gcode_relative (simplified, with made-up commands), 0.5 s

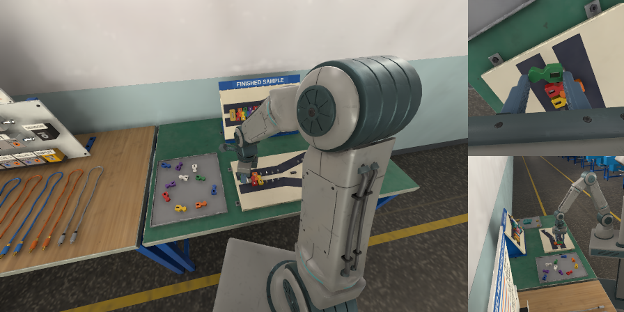R 406 208 82, 0 0 -100, 100 3 0, 43. Base. Head 12 49. Camera 0 166 668, 65 14 -75, 21 -98 0

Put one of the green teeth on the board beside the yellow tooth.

G91 G1 X50.0 Y-70.6 Z-17.3 A0.0 B0.2 C18.5 S33.4
